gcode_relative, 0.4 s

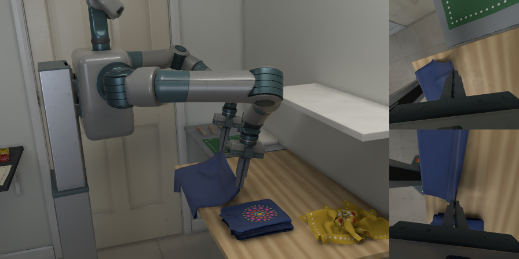R 491 -183 83, -20 5 -98, 95 -23 -21, 5. L 585 194 83, -21 5 -98, 95 -23 -22, 3. Base. Camera -137 -1486 764, 32 90 -30, 94 -35 -5

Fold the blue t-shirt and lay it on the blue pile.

T1 G91 G1 X40.9 Y-6.4 Z-21.5 A-0.7 B-3.8 C-0.8 S6.0
T2 G91 G1 X46.1 Y-8.3 Z-21.2 A-0.7 B-4.1 C-1.3 S0.7
